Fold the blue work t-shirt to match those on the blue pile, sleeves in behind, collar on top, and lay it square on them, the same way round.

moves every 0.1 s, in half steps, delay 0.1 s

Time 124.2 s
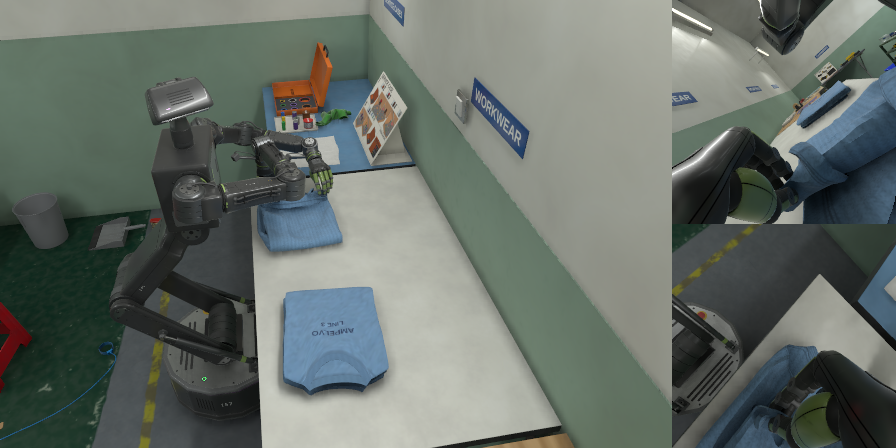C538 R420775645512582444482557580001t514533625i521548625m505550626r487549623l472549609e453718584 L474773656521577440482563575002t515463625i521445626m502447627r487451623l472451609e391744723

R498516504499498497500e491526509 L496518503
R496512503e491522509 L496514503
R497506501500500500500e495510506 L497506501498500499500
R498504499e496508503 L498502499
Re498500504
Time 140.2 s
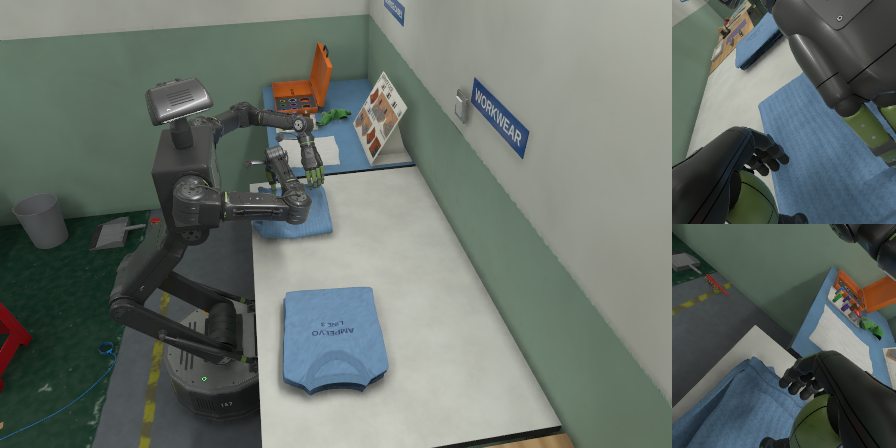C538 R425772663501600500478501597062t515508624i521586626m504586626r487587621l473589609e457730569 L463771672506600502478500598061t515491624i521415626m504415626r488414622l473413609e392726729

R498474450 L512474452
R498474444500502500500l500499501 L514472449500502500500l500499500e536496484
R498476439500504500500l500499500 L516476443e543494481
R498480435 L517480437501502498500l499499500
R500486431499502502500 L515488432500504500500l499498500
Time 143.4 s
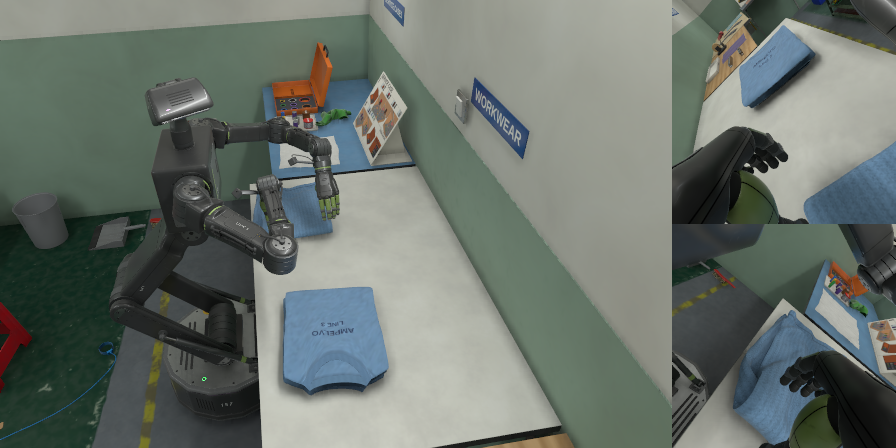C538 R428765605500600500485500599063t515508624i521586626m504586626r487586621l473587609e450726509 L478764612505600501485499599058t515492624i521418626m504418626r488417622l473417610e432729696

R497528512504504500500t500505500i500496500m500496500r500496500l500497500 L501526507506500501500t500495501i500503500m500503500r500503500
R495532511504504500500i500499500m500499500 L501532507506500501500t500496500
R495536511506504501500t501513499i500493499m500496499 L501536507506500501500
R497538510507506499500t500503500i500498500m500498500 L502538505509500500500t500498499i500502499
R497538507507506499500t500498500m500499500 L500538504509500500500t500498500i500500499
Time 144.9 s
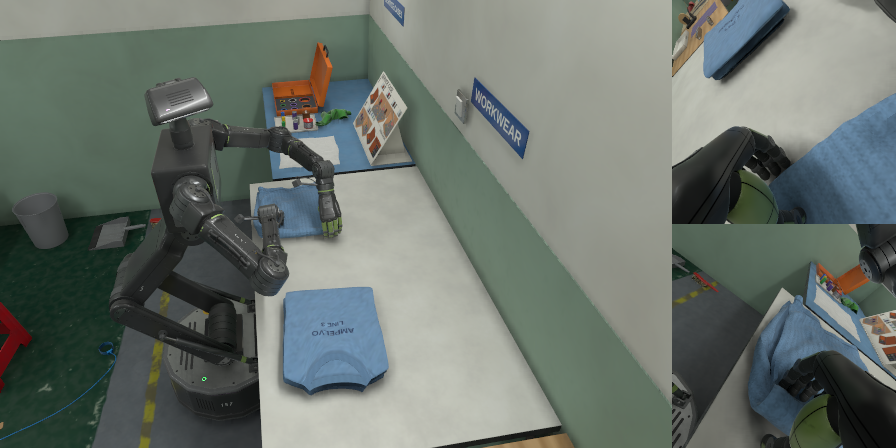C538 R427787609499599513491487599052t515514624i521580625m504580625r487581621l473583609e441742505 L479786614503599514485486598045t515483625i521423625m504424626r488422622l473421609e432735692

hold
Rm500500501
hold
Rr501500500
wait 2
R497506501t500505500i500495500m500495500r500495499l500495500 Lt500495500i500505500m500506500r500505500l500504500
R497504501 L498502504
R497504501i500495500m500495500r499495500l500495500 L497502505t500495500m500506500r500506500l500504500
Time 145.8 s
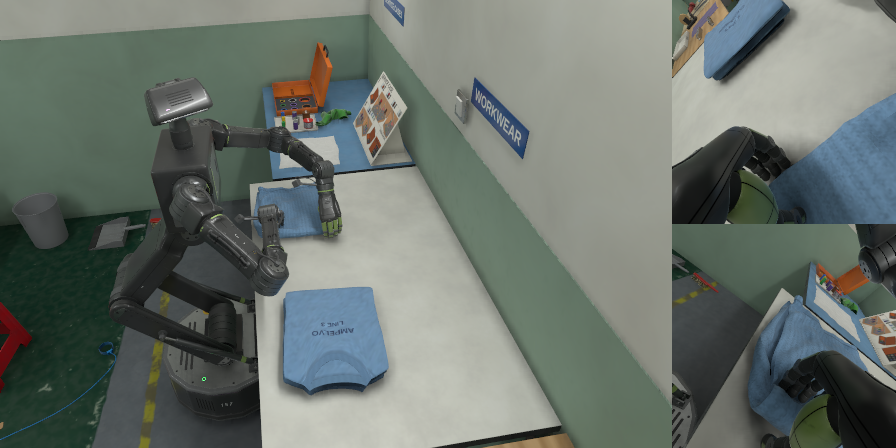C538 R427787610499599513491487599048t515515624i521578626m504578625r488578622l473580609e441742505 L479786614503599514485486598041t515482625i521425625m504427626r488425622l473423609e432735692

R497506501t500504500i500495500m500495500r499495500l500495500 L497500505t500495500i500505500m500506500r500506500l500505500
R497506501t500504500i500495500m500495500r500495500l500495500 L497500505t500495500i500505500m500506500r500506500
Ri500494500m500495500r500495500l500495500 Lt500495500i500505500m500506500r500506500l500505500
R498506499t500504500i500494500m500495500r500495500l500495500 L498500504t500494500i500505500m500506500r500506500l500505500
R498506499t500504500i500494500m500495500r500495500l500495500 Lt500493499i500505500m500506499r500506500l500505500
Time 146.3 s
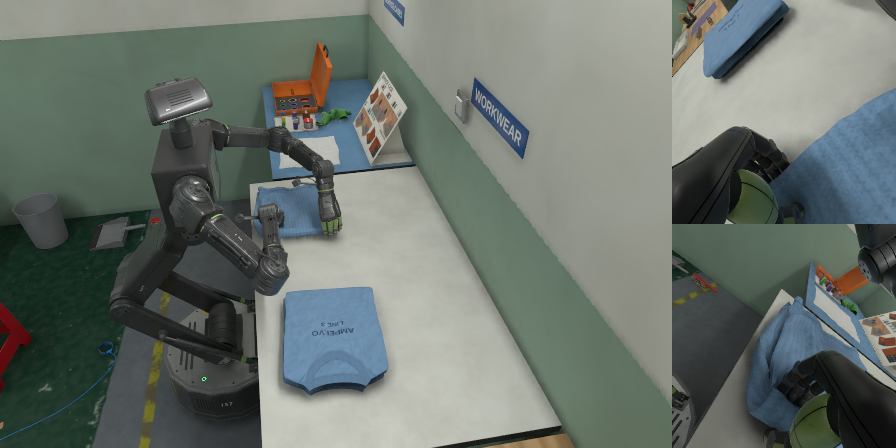C538 R427787610499599513491487599037t515521624i521574626m504573625r487572622l472572609e441742506 L479786615503599514485486598029t515478625i521433625m504436626r488434622l472430609e432735692

R498506499i500493500m500495500r500495500l500495500 L498500504t500493499i500505500m500506499r500506499l500505500
R498506499t500504500i500493500m500495500r500494500l500495500 Lt500492499i500505500m500506500r500506499l500505500
R498506499t500504500i500492499m500494500r500494500l500495500 L496502503i500505500m500505500r500505500l500505500
R498506499t500505500i500498499m500494500r500494500l500495500 L496502503t500498500i500506500m500506500r500504500l500505500
R498508499t500505500m500494500r500493499l500495500 L497500505i500506499m500507499r500504500l500506500
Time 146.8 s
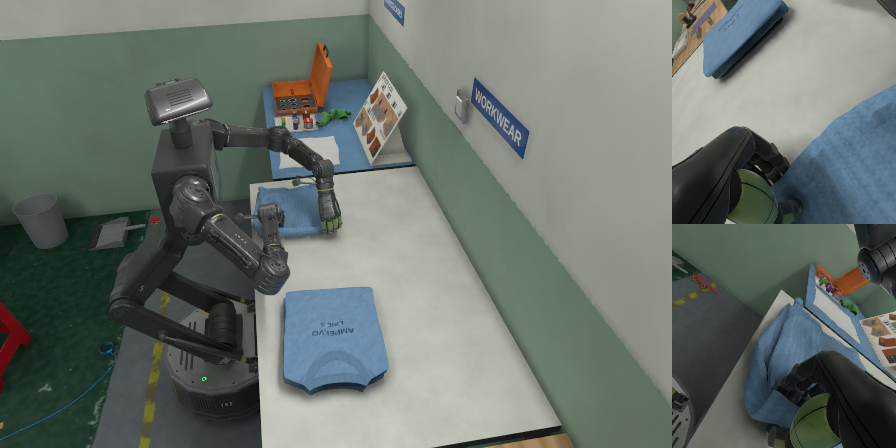C538 R427787611499599513491487599026t515526625i521568626m504567626r487565622l472563609e442743507 L479786616503599514485486598018t515474625i521440626m504443626r488444622l472439609e431735693

R500508500t500505500m500494500r500493499l500495500 Li500507499m500507499r500505500l500506500
Rt500506500m500499499r500493499l500495500 L497502505i500506500m500507499r500505500l500506500
R498508499t500506499r500494500l500495500 Li500506500m500507499r500505500l500506500
R498508499t500507499r500494500l500495500 Lt500497499i500507499r500505500l500506500
Rt500507499r501493499l501494500 Li500508498m501506498
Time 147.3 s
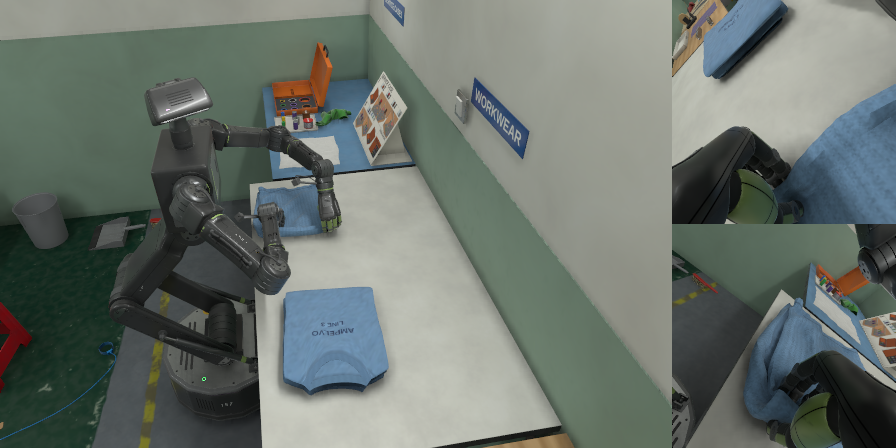C538 R427787612499599513491487599022t515530625i521568625m504566625r487559623l472555609e442743507 L479786616503599514485486598014t515477625i521447626m503449627r488451622l472449610e431735693

R498506499t500502499r501503499l500498500 Lt501479495i499509496m501506496
Rt501515495i500493499m501496499r501503498l501510500 Lt503465489i498515493m501509495
Rt503529488i500486496m501492497l500511500 Lt505456482i498520490m501512493
Rt505536483i499481494m501489496r500498499 L498500504
R498504499r500496499 Lt505462482i500520490m501513493
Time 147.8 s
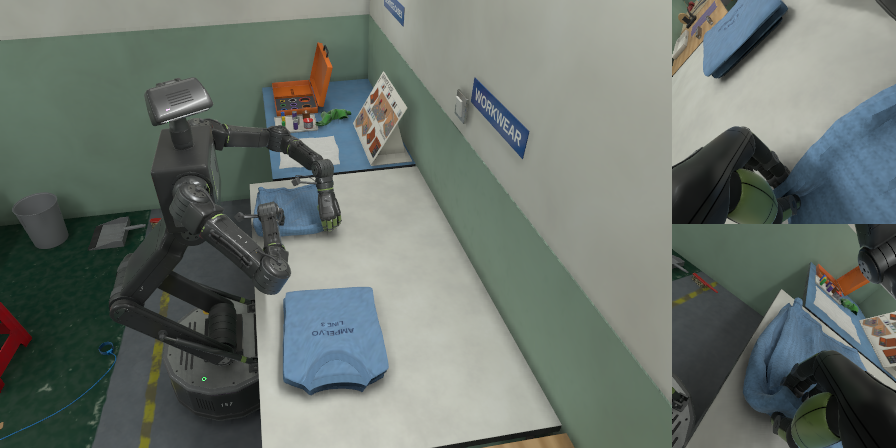C538 R427787612499599513491487599010t515541622i521566625m504565625r488562621l472562609e442743507 L479786617503599514485486598003t515469624i519450625m505451626r488453622l472451609e431735693

R498502499t504526487 L497498501t504462482i499521490
R499502497i500481494l500499500 L497496501
R499500497m500489497 L499494502t504462482
R498498499t504525486m500489496 L499494502t505461482i498522489
R498498499t504526486r501495498 L499494502
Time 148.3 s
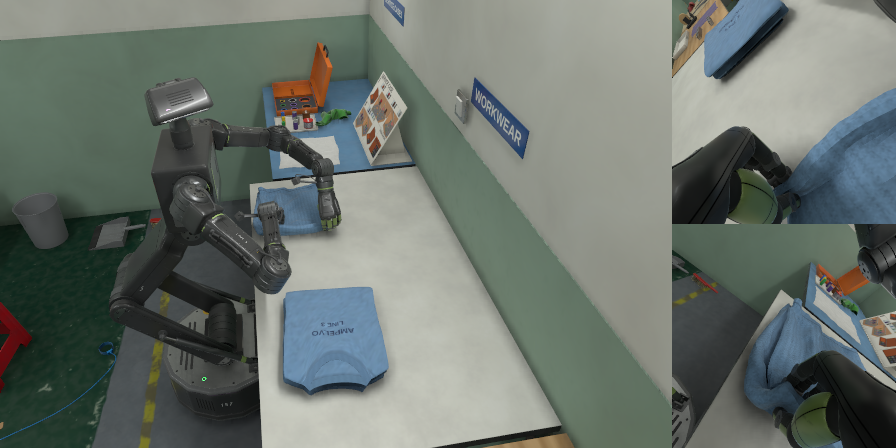C538 R427786612499599513491487599007t515543621i521566625m504564625r487562622l472562609e443743508 L479785617503599514485486598003t515468624i521450625m504450626r488453622l472451609e431735694

Ri499480493m500489496l500499500
hold
Rr500496499
hold
Rm501489496
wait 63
R498500499 L498496499
R498498499
R498496499 L498494499
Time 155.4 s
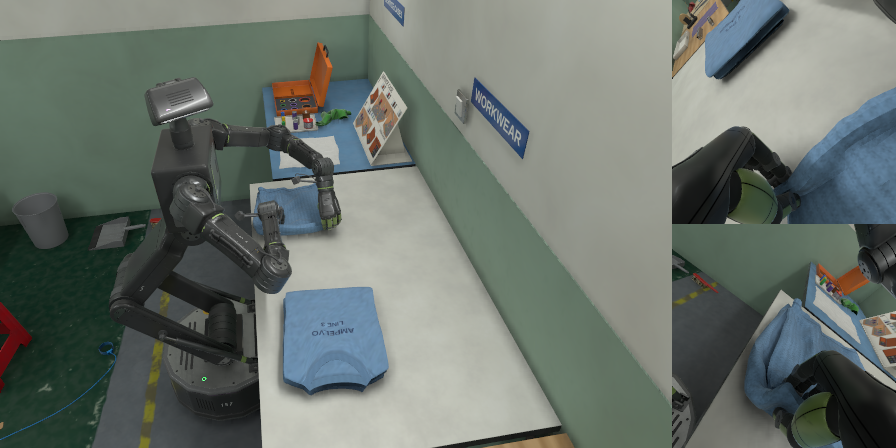C538 R427786612499599512491488599006t515543621i520566625m504564625r487561621l472561609e443742508 L479785617503599514485486598003t515468624i521450626m504450627r488453622l472451609e431734694

R498494499 L499492502
R498492499 L499490502t505461481
R497490501 L498490499
R497488501 L498488499
R498484499r500496499 L498486499
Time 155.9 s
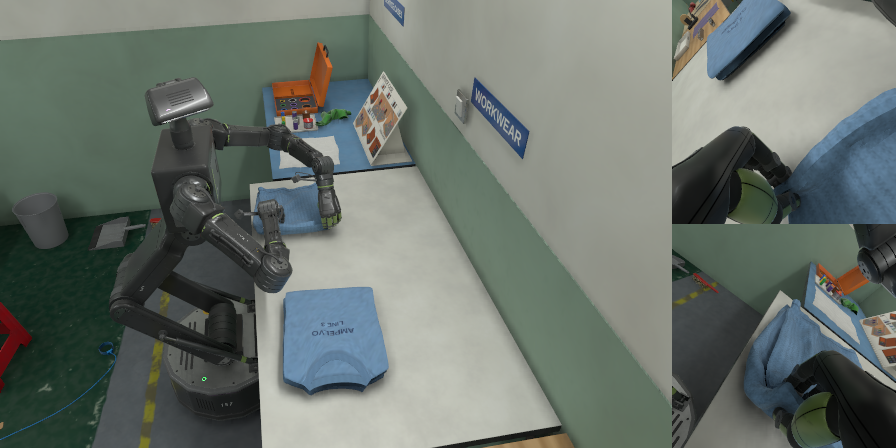C538 R427785612499599512491488599006t515543621i520566625m504563625r487561621l472561609e443742508 L479783617503599514485486598003t515468624i521450626m504450627r488453622l472451609e431734694

R500482500 L499484502
R500482500r501495498 L499482502
R497480501e510484503 L500478500
R500474500 L501474498
R501468498r500496499 L502468496
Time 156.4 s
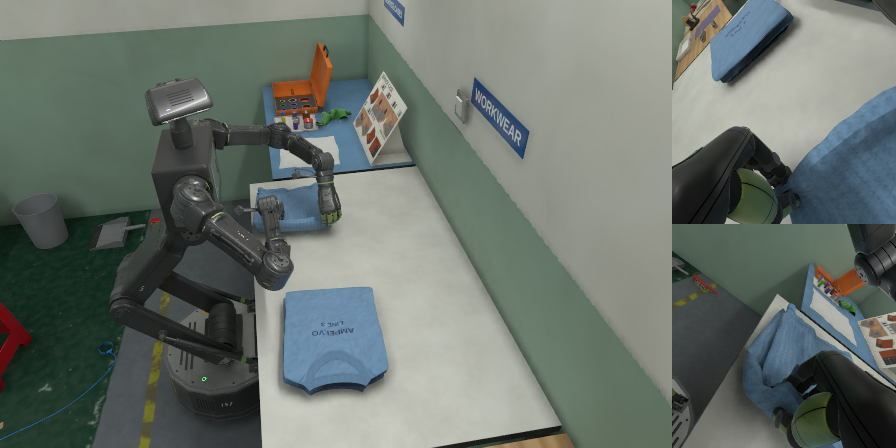C538 R427780612499599512491488599006t515543621i520566625m504563625r488561621l472561609e445739508 L479779617502599514485486598003t515468624i521450626m504450627r488453622l472451609e432732694

R502462496498502499500 L503462495498500499500
R504458495 L505458494496500498500
R505452494498502499500 L506452492496502500500
R506444492497502501500 L507444490494502499500
R507442490496502500500 L508442488494500499500
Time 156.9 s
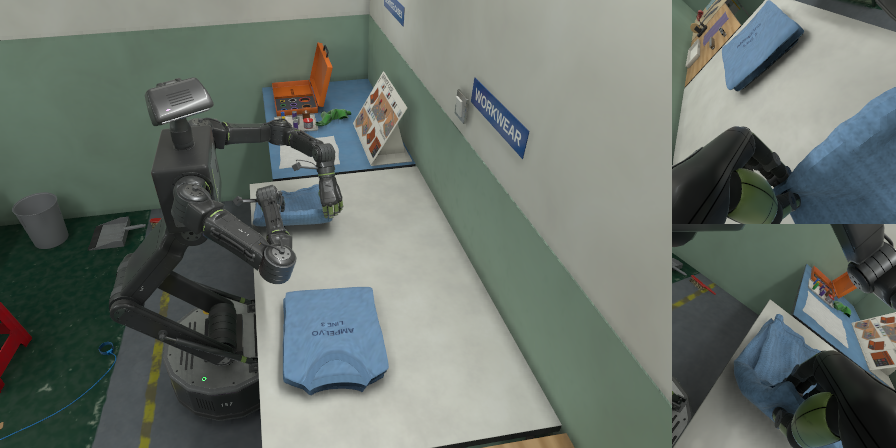C538 R428769610500599510492490599006t515543621i520565625m504563625r487560621l472561609e448730508 L481767615503599511486489598003t515468624i521450626m504450627r488453622l472451609e434727693

R508438488 L511438487494500499500e511470492
R509434486496502500500 L510436485494502499500e512468488
R509430486496502500500t505527485 L511430483492502498500e514468485
R509430486496502500500m500489496 L511430483492502498500
R509432486496502498500 L511432483492502498500
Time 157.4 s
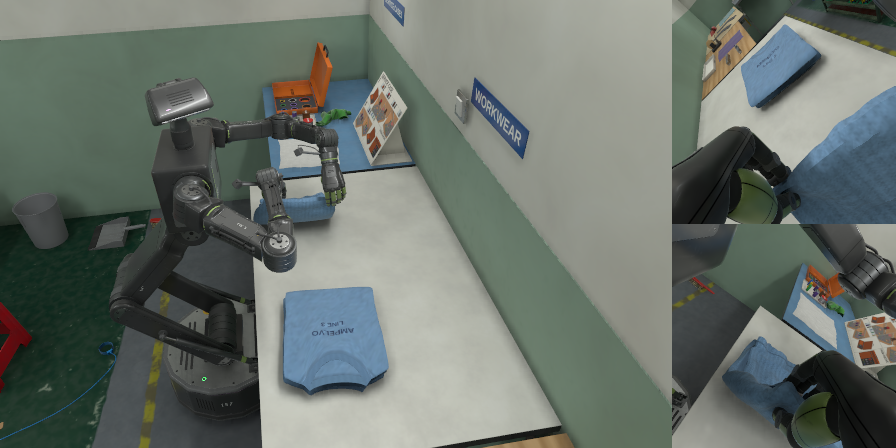C538 R431753607500600507493493600006t515543621i520565625m504563625r487560621l472561609e450720507 L484752611504600505487495599003t515468624i521450626m504450627r488453622l472451609e436720691

R508432484496502498500r501495498l500499500 L509432482492500498500
R508434484496502500500 L509434482492500498500
R508438484496502500500 L509438482492502498500
R508440484r500496499 L509442482492502498500
R505444485496500500500e495464491 L506444483494500499500
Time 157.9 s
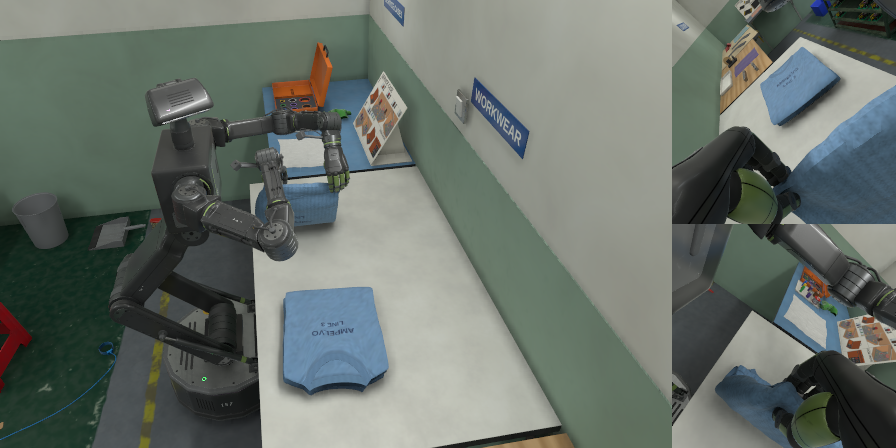C538 R434735602501600504495496600006t515543621i520565625m504563625r488560621l472561609e450709506 L487734605505600497488503599003t515468624i521450626m504450627r488453622l472451609e439713686

R504444482496502500500 L507442481494500499500i498523488
R504444482 L507444481492500498500
R505446480498502499500i501480493r500495498 L505448480492500498500
R505448480496502500500 L506448478494502499500
R505448480 L506448478494502499500
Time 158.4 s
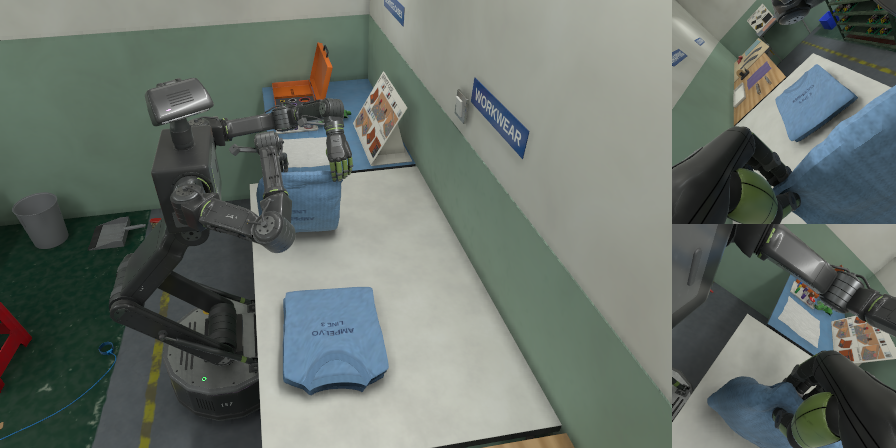C538 R436719596501600501496499600006t515543622i521565625m504563625r487560621l472561609e448699503 L489718599506599490489511599003t515468624i521450625m504450627r488453622l472451609e442705678

R505450480t504528485 L506450478492500498500
R505452480496500498500 L506454478492500498500e502474479
R505454480 L506452478492500498500
R504454482498502499500 L505454480495502497500
R502458481497502501500 L504458482495502497500
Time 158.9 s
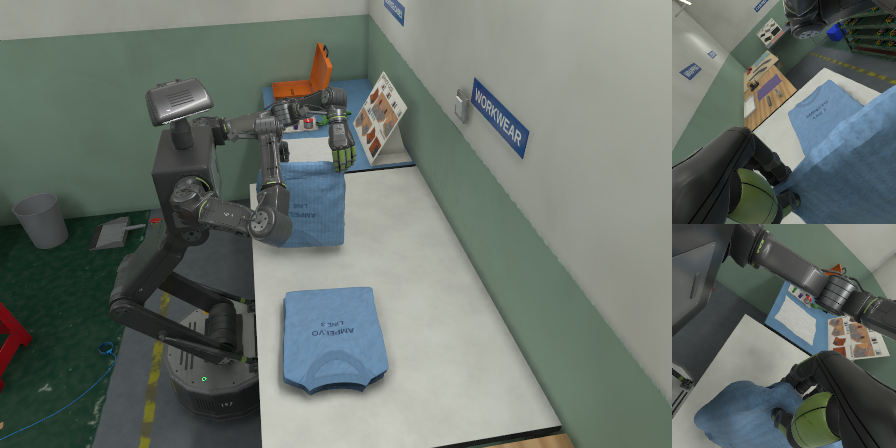C538 R438708591501600498496502600006t516542622i522565625m504562625r487560621l472561609e446695502 L491706593506598484490517598003t515467624i521450625m504450627r488453622l472451609e443699672

R502458481 L505458480494500499500
R503462484496502498500 L505462480494500499500
R503464484 L504464482494500499500
R502466483 L502466483494500499500
R502468483497500501500 L501468485e494472479
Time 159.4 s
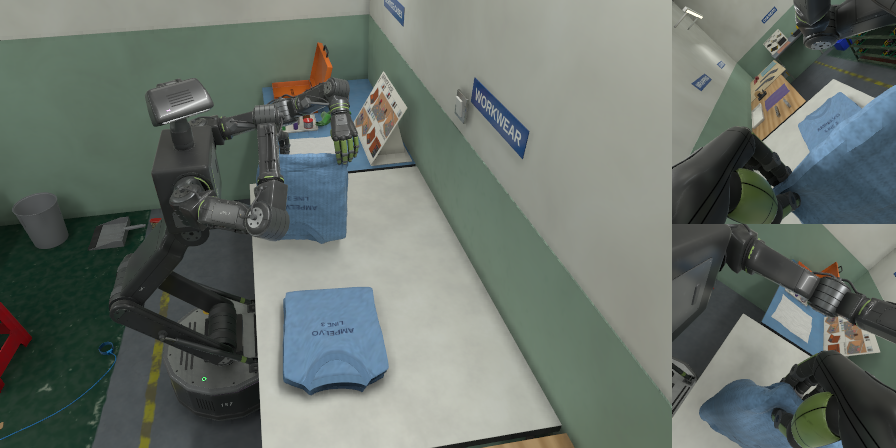C538 R440696585502600496498504600006t516542622i522564625m504562625r487560621l472561609e445690502 L493695586507597478491523597003t515467624i521450625m504450627r488453622l472451609e443692663

R501470485 L501470485496500498500e493466483
R500472487e493486497 L503472486495500497500e495472482
R501476489 L502476487494500499500e495478482
R501478489498502499500 L501478489e496480480
R500480491 L502482492498500499500e496484480
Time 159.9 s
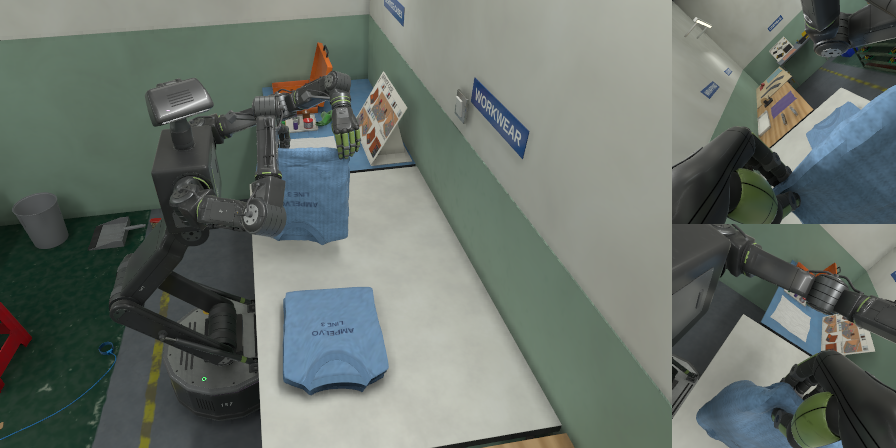C538 R441690580501600495498505600006t516542622i522564625m504562625r487560621l472561609e443688501 L494689582507596474491526596003t515467624i521450626m504449627r488453622l472451609e441686660

L500486496e495490487
R497494501 L497494501498500499500e500496496
hold
R496498503
hold
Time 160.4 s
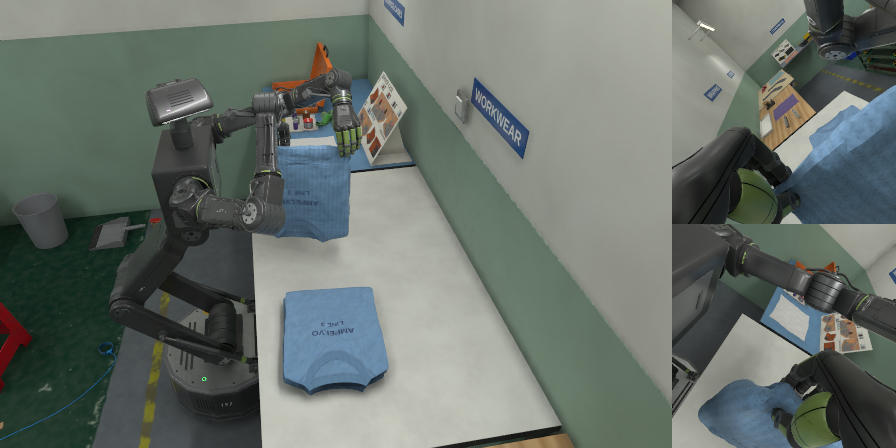C538 R441687579501600495498505600006t516542622i522564625m504562625r487560621l472561609e443686502 L494686580508596473491527596003t515467624i521450626m504449627r488453622l472451609e441684658

hold
hold
hold
hold
hold
